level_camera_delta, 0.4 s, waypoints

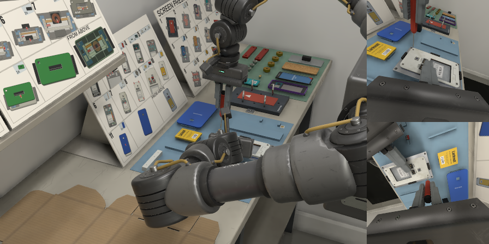R 132 711 1385, 0 100 0, -89 0 46, 14. L 165 789 1316, 21 42 88, 97 0 -23, 0. Base. Camera 823, 2 49 87, 100 -4 0

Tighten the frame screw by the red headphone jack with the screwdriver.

R500508501500481500486 L499506499498500499501
